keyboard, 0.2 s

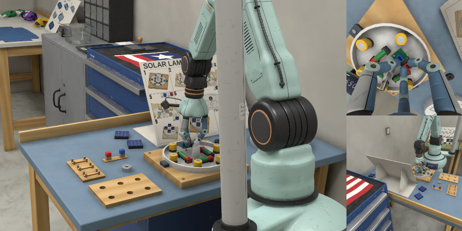R 83 588 1396, -1 100 -3, 60 3 80, 13, tips 0 -18 145, 16 8 145, -7 3 145. Base. Camera 655, 1 34 94, 100 -4 0

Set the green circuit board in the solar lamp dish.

> d1 f5 x13
